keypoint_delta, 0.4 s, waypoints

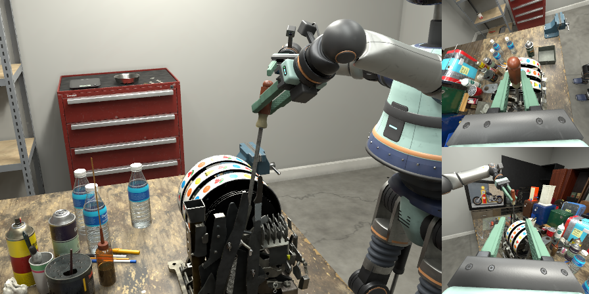R 148 237 1166, -26 4 -96, -96 1 26, 44. L 79 244 860, -48 63 61, 87 26 42, 22. Camera 1540, -1 35 94, 100 2 0

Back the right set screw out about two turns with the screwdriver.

R500500500 L467495505424492436476510437
